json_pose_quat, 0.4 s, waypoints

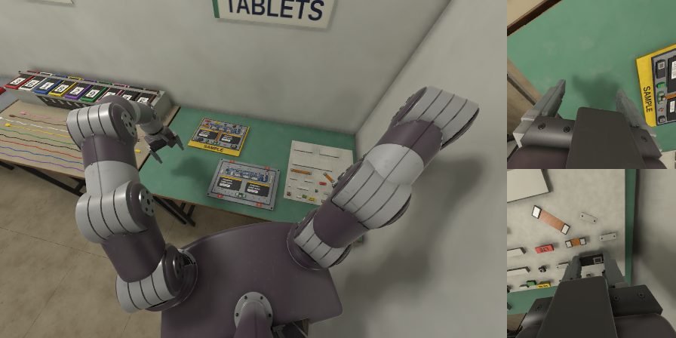R 233 -441 26, 0 0 -100, -43 -90 0, 43. L 546 242 87, 1 0 -100, 50 -87 1, 94. Base. Camera 9 -15 723, 51 -11 -85, -21 -98 0
{"right": {"position": [0.233, -0.441, 0.026], "rotation": [0.000, -0.976, 0.218, 0.000], "gripper": 0.043}, "left": {"position": [0.546, 0.242, 0.087], "rotation": [0.003, 0.966, 0.257, 0.004], "gripper": 0.094}, "base": [0.000, 0.000, 0.000]}

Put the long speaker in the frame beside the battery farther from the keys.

{"right": {"position": [0.234, -0.439, 0.037], "rotation": [0.000, -0.974, 0.225, -0.001], "gripper": 0.035}, "left": {"position": [0.546, 0.243, 0.087]}, "base": [0.000, 0.000, 0.001]}
